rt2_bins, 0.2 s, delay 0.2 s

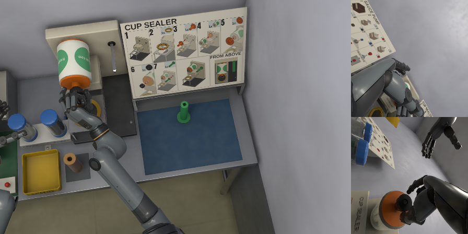R 634 -179 1069, 96 -29 0, 22 74 63, 34, tips 17 12 123, 27 81 125, 6 44 75, -13 40 66. L 561 6 1204, 28 -95 16, -96 -27 9, 96, tips 17 13 122, 29 -106 123, 6 -107 125, -18 -107 121. Base. Camera 15 -227 2228, 32 -16 -93, -44 -90 1

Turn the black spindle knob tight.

0 119 102 127 128 128 128 166 128 128 128 128 128 128 128 128 128 128 128 128 128 128 128 128 128 128 0 128 128 128 128 128 128 128 128 128 128 128 128 128 128 128
